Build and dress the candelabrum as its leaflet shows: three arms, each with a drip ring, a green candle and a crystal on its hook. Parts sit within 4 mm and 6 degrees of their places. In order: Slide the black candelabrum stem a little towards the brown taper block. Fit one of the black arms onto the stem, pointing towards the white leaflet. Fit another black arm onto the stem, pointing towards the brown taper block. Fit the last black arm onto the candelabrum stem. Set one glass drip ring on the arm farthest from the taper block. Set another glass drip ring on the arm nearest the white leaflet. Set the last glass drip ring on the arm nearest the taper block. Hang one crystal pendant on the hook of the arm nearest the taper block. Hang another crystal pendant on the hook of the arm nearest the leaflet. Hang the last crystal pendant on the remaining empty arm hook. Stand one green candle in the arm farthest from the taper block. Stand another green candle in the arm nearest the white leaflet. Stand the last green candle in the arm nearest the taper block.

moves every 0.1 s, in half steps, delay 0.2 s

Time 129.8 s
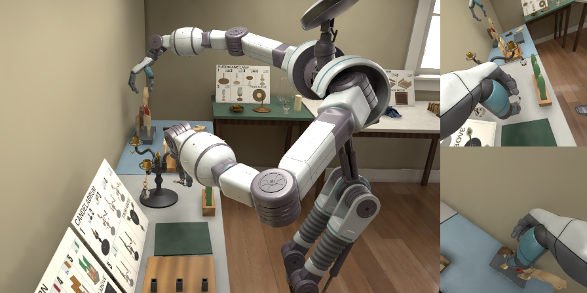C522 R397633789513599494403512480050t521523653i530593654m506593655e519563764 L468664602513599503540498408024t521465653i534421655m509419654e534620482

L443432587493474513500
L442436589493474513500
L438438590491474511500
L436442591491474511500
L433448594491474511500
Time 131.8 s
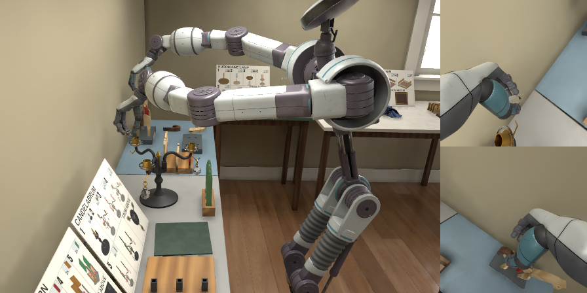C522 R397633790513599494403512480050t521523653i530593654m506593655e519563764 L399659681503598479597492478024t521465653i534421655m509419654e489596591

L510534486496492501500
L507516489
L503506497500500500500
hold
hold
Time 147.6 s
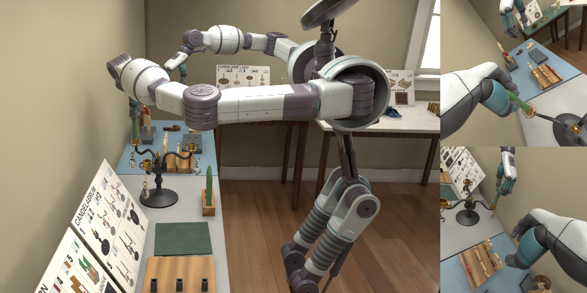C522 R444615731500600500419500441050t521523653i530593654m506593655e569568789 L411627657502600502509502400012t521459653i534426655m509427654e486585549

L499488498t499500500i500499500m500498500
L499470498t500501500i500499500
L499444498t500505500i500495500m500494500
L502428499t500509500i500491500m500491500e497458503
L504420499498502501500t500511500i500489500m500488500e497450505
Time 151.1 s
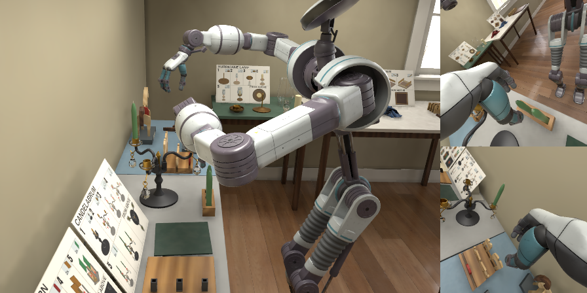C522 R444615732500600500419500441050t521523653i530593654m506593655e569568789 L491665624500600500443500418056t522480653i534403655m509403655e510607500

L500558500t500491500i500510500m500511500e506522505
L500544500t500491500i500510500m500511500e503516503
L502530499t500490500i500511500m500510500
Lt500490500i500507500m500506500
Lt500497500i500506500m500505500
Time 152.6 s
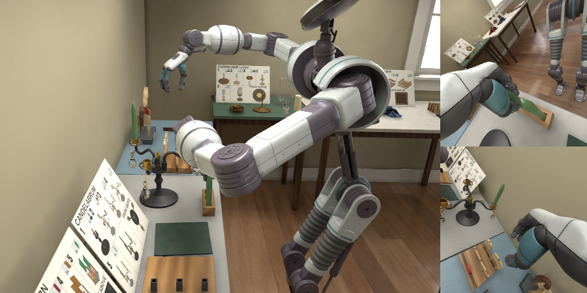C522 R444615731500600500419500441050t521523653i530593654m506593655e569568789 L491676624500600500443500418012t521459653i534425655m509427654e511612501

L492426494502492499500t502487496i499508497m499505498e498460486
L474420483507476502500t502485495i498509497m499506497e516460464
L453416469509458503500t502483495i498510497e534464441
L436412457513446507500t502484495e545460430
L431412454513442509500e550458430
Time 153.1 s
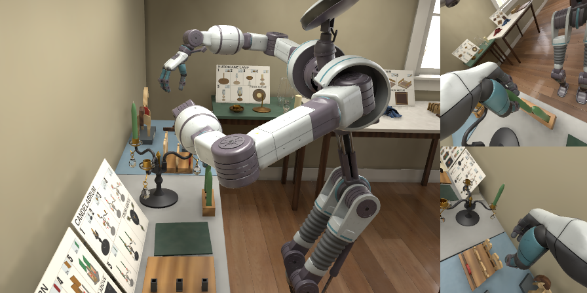C522 R444615732500600500419500441050t521523653i530593654m506593655e569568789 L488658622499600503452502412011t521458653i534426655m508428654e514602494

L429416453513442509500e549460435
L426412456512440511500e546456444
L426418456509438510500e540456452
L422416459509438510500e532456463
L419420460509440508500e521458475
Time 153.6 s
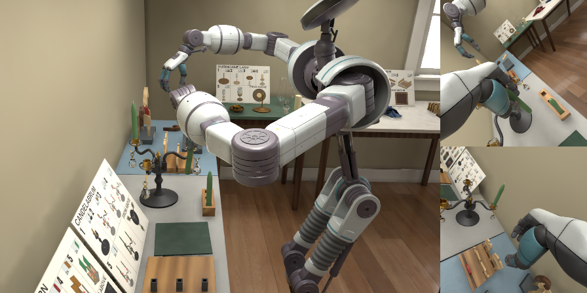C522 R444615731500600500419500441050t521523653i530593654m506593655e569568789 L468634610487599509506510401011t521458653i534426655m508428654e525591479

L415424463508440506500
L413428468508440504500
L416438472508442504500
L435460478506454505500
L458486486503468503500
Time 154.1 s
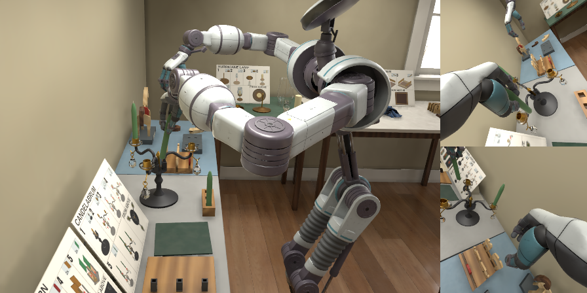C522 R444615731500600500419500441050t521523653i530593654m506593655e569568789 L446615600479597508554518418011t521458653i534426655m508428654e527583476

L479500494501484502500
L493502498499494503500
hold
Li498511496
hold
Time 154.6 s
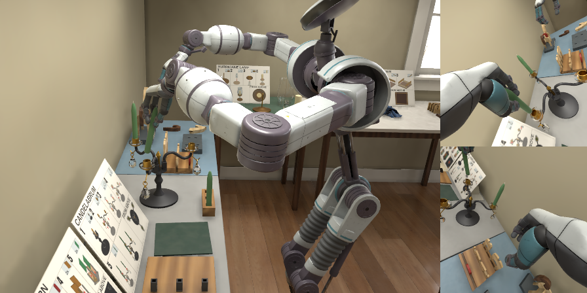C522 R444615731500600500419500441050t521523653i530593654m506593655e569568789 L441613598476597506565520427011t521458653i534426655m508428654e525583477

hold
hold
L501502502
hold
hold
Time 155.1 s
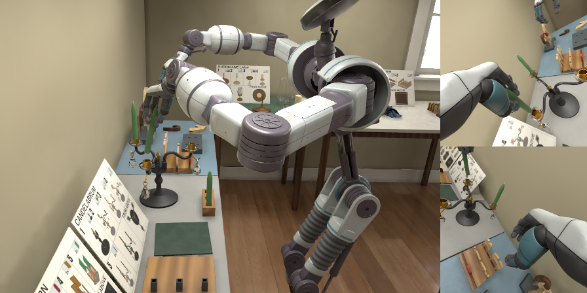C522 R444615731500600500419500441050t521523653i530593654m506593655e569568789 L441613598476597505565520427011t521458653i535426655m508428653e525583477

hold
L499504498
L499510498502500499500
L497520499504500501500e506508494
L497526499506502500500e510512493
L499528498504502501500
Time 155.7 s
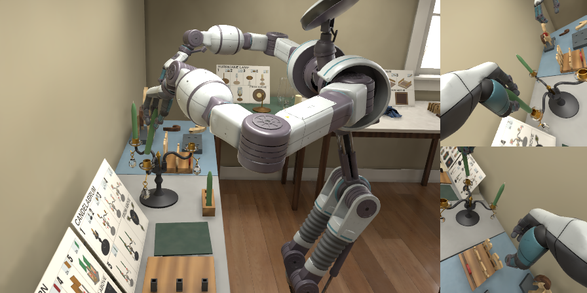C522 R444615731500600500419500441050t521523653i530593654m506593655e569568789 L440616599476597507565522427011t521458653i535426655m508428653e526584477

L499524498504500501500
L500522500t503490497i498509497m501502499
L498518501
L490512503498502494500
L484510503498502488500
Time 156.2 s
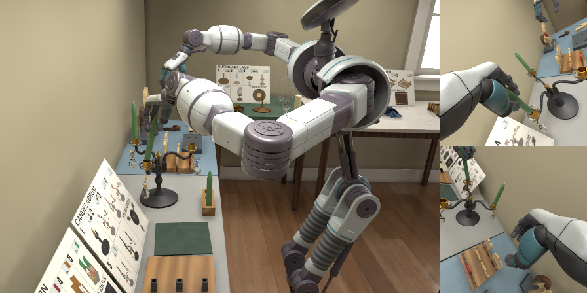C522 R444615731500600500419500441050t521523653i530593654m506593655e569568789 L440621598476597509565523427011t522459653i535426655m509428654e528587476

L478504505497500482500t502488497
L475504506496500480500t502489497
L472504504497500478500t503488497
L474506504498500480500t503489497
L482510503498500486500
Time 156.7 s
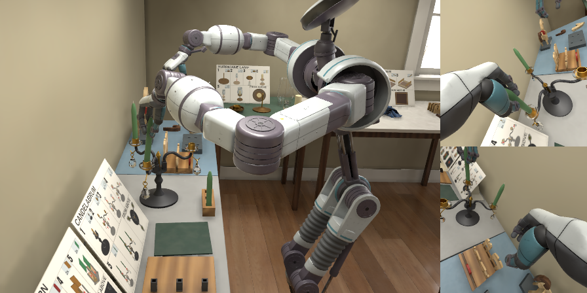C522 R444615732500600500419500441050t521523653i530593654m506593655e569568789 L436624599490599507567512426011t522459653i535426655m509428654e521585482

L490518503498500492500t502487497i497510497m500503499
L497520503t502489497i497509497m500502499e494500506
L499516503
hold
hold
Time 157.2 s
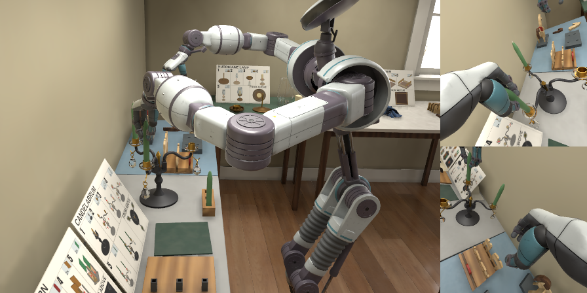C522 R444615731500600500419500441050t521523653i530593654m506593655e569568789 L433627600498600506567506426012t522459653i534425655m509428654e518585485

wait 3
L500502500t501495499i499505499m500501500
Lt500500501i500501500m500501500
L500504500t500501500i500499500m500499500
L500500500
L499490498t500500499i500499499m500498499
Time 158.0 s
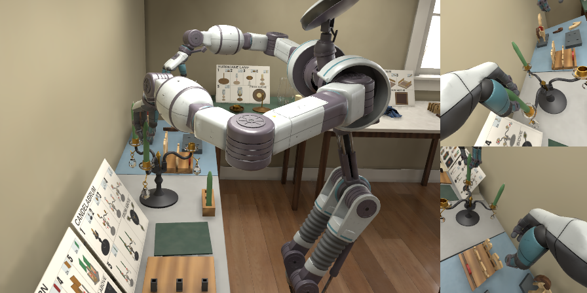C522 R444615731500600500419500441050t521523653i530593654m506593655e569568789 L433628600497600506567506426014t522461654i534424656m509427654e518586485

L501472497t500501500i500499500m500498500
L501450497t500505500i499495500m500494500
L501436497t500509500i499491500m500491501
L501428496499500498500t500511500i500490499m500489501
L505432496502500499500t500511500i500490500m500488501e499468498
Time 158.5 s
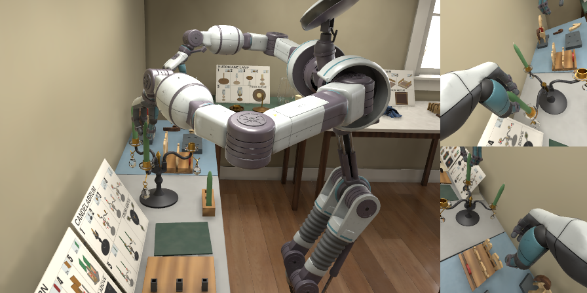C522 R444615731500600500419500441050t521523653i530593654m506593655e569568789 L433620599497600506567507426026t522466653i533419655m509421654e518583485

L526470509516508497500t500510500i500490500m500489500e517502482
L550516518533518498500t500511500i500490500m500489500e537546465
L564558524542524495500t500511500i500490500m500489500
L568574525547526496500t500511500i500490500m500489500
L571582528544526495500t500509500i500491500m500491500
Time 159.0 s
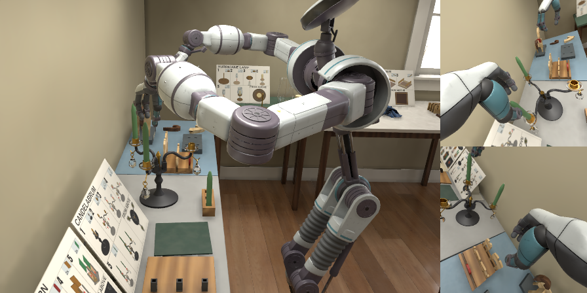C522 R444615732500600499419500441050t521523653i530593654m506593655e569568789 L440614603499598520562516423056t521481653i533404655m509404655e523587480

L574586529537526493500m500494500
L580584528524526495500
L585580524511524496500e532556494
L593570515494520500500
L597564508478516503500
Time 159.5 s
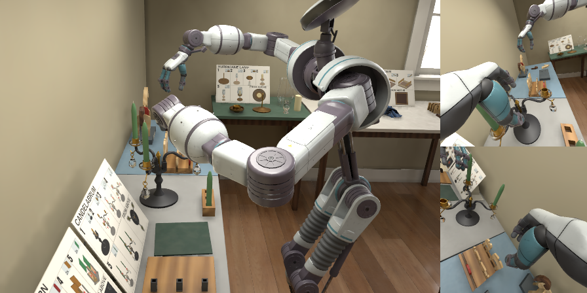C522 R444615732500600500419500441050t521523653i530593654m506593655e569568789 L461635611511588546543537418078t521491653i533393655m509393655e534609476

L602556504461514510500
L602552500450514515500
L596550498450512520500
L582552496456512520500e478474511
L556544497471510513500
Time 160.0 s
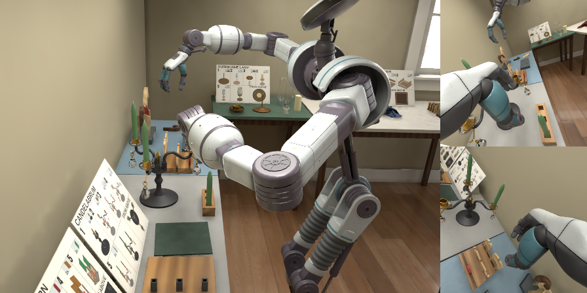C522 R444615731500600500419500441050t521523653i530593654m506593655e569568789 L483649611508598519531516406078t521491653i533393655m509393655e534604474

L529532497483508507500
L510520499
hold
hold
hold
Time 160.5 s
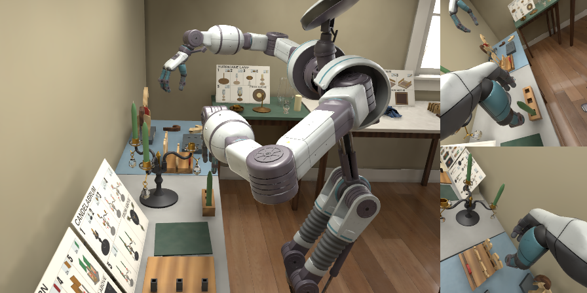C522 R444615731500600500419500441050t521523653i530593654m506593655e569568789 L493658609500600500525500403078t521491653i533393655m509393655e532603476

hold
hold
L500514500t500497500i500501500m500502500
L497530499t500494500i500504500m500505500
L497552499t500491500i500508500m500509500
L496562499t500489500i500510500m500510500
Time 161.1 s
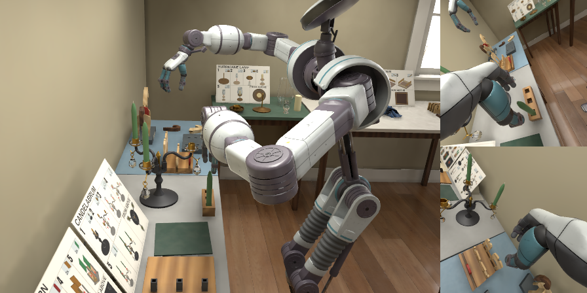C522 R444615731500600500419500441050t521523653i530593654m506593655e569568789 L493659610500600500525500403076t521490653i533394655m509394655e532604476

L497570499t500489500i500510500m500511500
L497562499t500490500i500510500m500511500
L500548500t500491500i500511500m500511500
L500534500t500491500i500511500m500510500
Lt500490500i500511500m500510500
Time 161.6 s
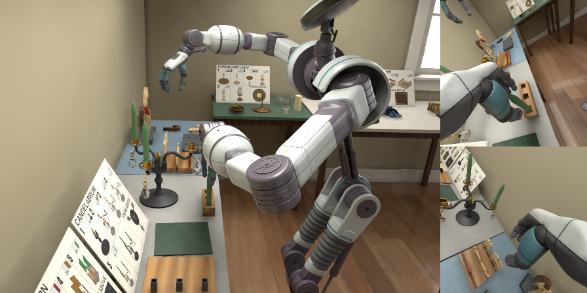C522 R444615731500600500419500441050t521523653i530593654m506593655e569568789 L492675609500600500525500403044t522474653i533409655m509410655e534612477

L502506499t500490500i500506500m500506500
Lt500494500i500507500m500506500
Lt500496500m500504500
Lt500498499i500503499m500502499
Lt500491497i500505498m500505498
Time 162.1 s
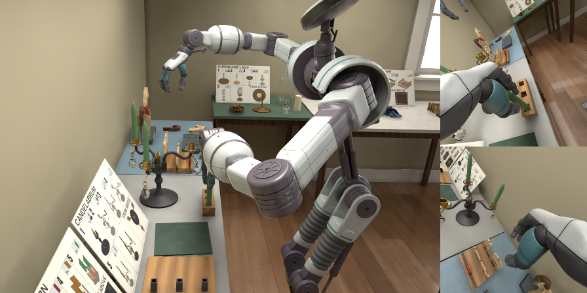C522 R444615731500600500419500441050t521523653i530593654m506593655e569568789 L492678609500600500525500403017t522462654i533424655m509424655e535613477

hold
L500496500t501487497i499507498m499507498e494490500
L500486500t501485496i498508498m499508497e494486500
L500470500t501484496
L498452501i499509497
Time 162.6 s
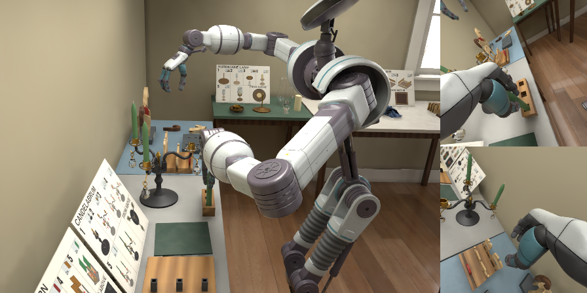C522 R444615731500600500419500441050t521523653i530593654m506593655e569568789 L492677609500600500525500403012t522458653i534426654m509426654e534612477

L500440500i499509497
L498432501
L495422510497504503500
L487412527494510506500e453456525
L480404544493514511500e435446541
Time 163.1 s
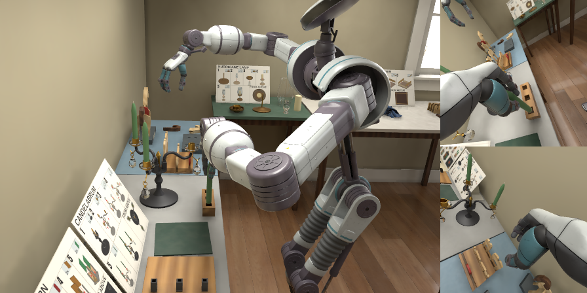C522 R444615731500600500419500441050t521523653i530593654m506593655e569568789 L492664609499600500525500403011t522458653i534426654m509426654e532605476

L475400556491518511500e427444554
L476400558491520513500e428448558
L472398559494520514500e432448559
L472402559502520512500e443454553
L471402561509520508500e454462548
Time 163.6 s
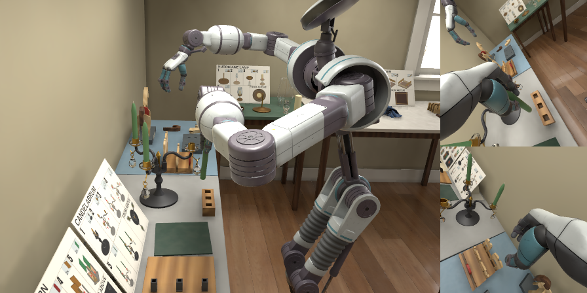C522 R444615732500600500419500441050t521523653i530593654m506593655e569568789 L486637622488599494509495401011t522458653i534426654m509426654e515592489

L468406560518520503500e468478539
L464414561527520500500e477502534
L467436554530518497500e485520526
L474468539524514495500
L486492521513508496500
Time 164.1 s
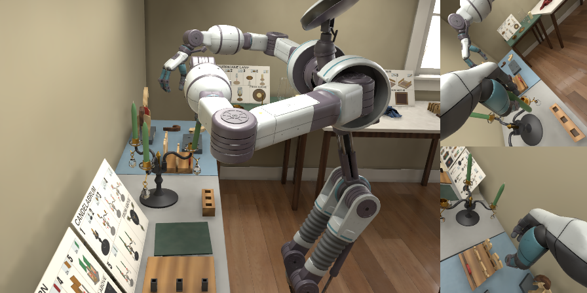C522 R444615732500600500419500441050t521523653i530593654m506593655e569568789 L478615638486598512492511401011t522458653i534426654m509426654e507588499

L494500508
L499500503503500501500
hold
hold
L500506500
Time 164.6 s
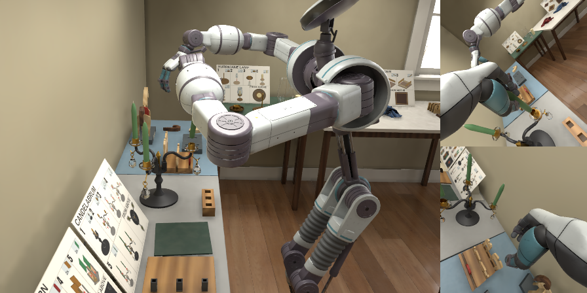C522 R444615731500600500419500441050t521523653i530593654m506593655e569568789 L476613641488597519489518402011t522458653i534426654m509426654e506591500

L500512500
L501520502
L501524502
L501526502
L498522501
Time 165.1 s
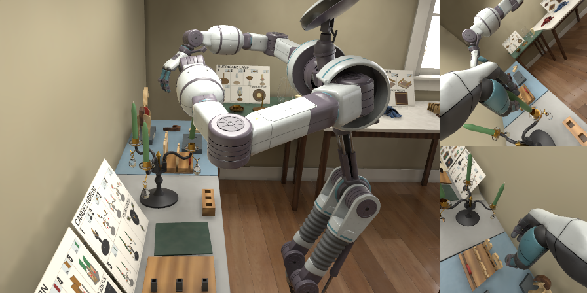C522 R444615731500600500419500441050t521523653i530593654m506593655e569568789 L476617642488597519489518402011t522458653i534426654m509426654e506593500

L498520501
L499516503498500501500
L496512508493500498500
L492508515487500493500
L488506523484500490500
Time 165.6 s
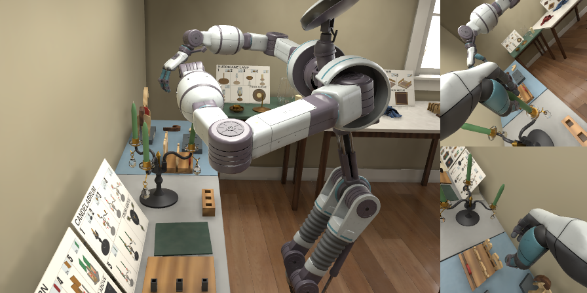C522 R444615731500600500419500441050t521523653i530593654m506593655e569568789 L475622642488598517489516402011t522458653i534426654m509426654e506595501

L485504526482500491500
L485502526481500491500e467466550
L488504523482498491500e471468549
L490510516487498493500e480482536
L494522508492500496500e489500520
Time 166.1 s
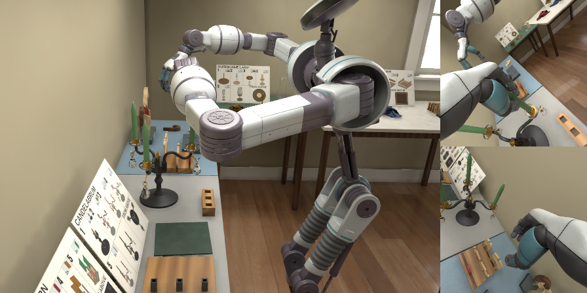C522 R444615732500600500419500441050t521523653i530593654m506593655e569568789 L473623647495600504489503401011t522458653i534426654m509426654e498589513

L496522501
L498512501
hold
L500502500
hold
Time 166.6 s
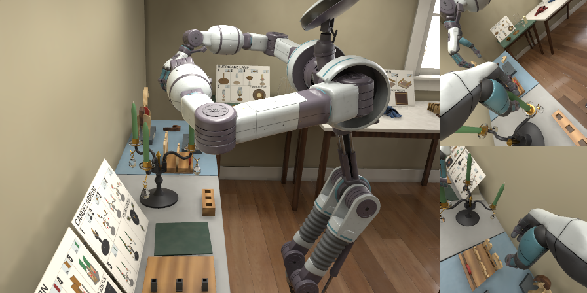C522 R444615731500600500419500441050t521523653i530593654m506593655e569568789 L472627648498600499490499401011t522458653i534426654m509426654e497589516

hold
Lt502485495i498509497
Lt501492498i499505499m500504499
L500504500t499500500i500501500m500501500
Lt500501500i500499500m500499500
L500506500
L498498501t500500499i500499500m500499500
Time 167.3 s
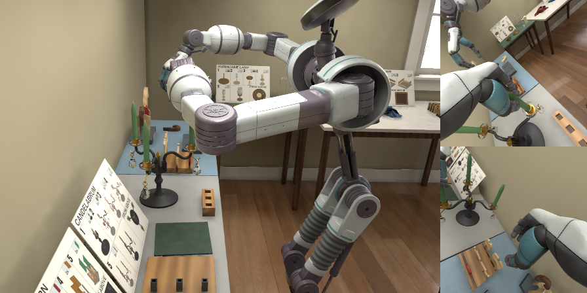C522 R444615731500600500419500441050t521523653i530593654m506593655e569568789 L472627648498600499490499401014t521460653i535425655m509425654e497590516

L500484500t500501500i500499500m500498500
L500464500t500505500i500495500m500495500
L502446499t500509500i499491500m500491500
L501434502t500511500i499489500m500489500
L503430501t500511500i500489500m500489500e494456506
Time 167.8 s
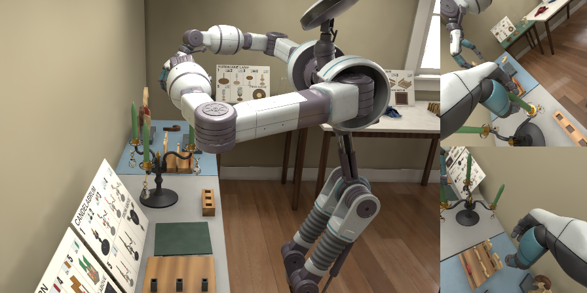C522 R444615731500600500419500441050t521523653i530593654m506593655e569568789 L472621648498600500490499401025t521465653i534419655m509419654e496587516

L510432491502500499500t500510500i500490500m500489500
L527438471506500498500t500511500i500490500m500489500
L546454446507500496500t500511500i500489500m500489500
L564468428510500497500t500509500i500491500m500492500
L568474421e549498416
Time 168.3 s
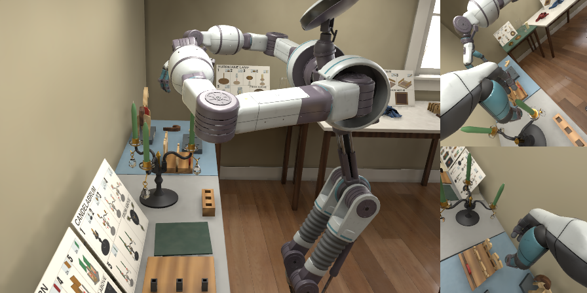C522 R444615732500600499419500441050t521523653i530593654m506593655e569568789 L478605642499600503490503401063t521483653i534400655m509400654e499580511

L564468424496500499500
L551464440488500502500
L536474462488500502500
L519490480
hold
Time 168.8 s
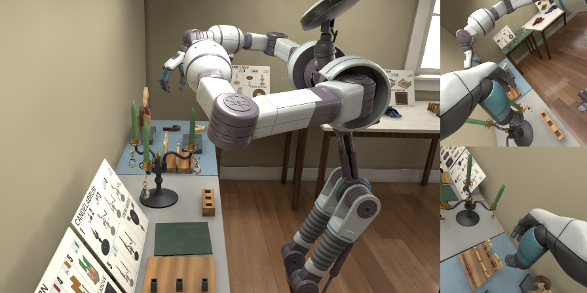C522 R444615732500600500419500441050t521523653i530593654m506593655e569568789 L491598626497600500490499400069t521487653i534397655m509397654e508576496

L499500496
hold
hold
hold
hold
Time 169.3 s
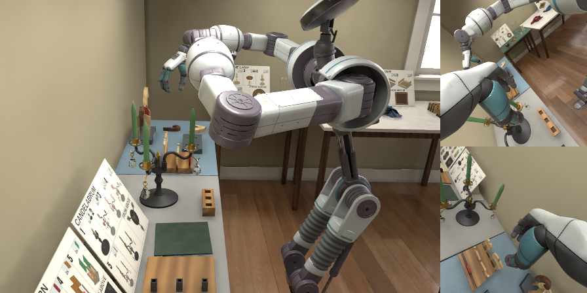C522 R444615731500600500419500441050t521523653i530593654m506593655e569568789 L492598626498600499490499401069t521487653i534397655m509397654e508575495

hold
L500500500
hold
hold
hold
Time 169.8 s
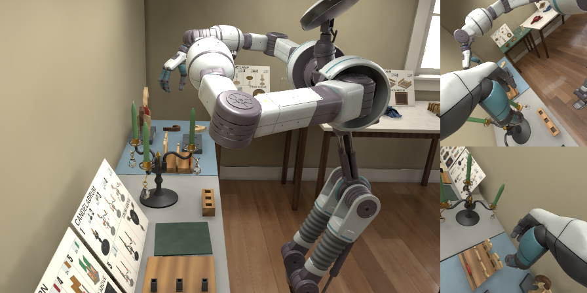C522 R444615731500600500419500441050t521523653i530593654m506593655e569568789 L492598626498600499490499401069t521487653i534397655m509397654e508575495

hold
hold
hold
hold
hold
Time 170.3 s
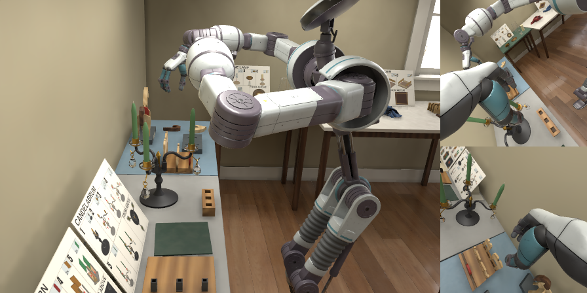C522 R444615732500600500419500441050t521523653i530593654m506593655e569568789 L492598626498600499490499401069t521487653i534397655m509397654e508575495

done
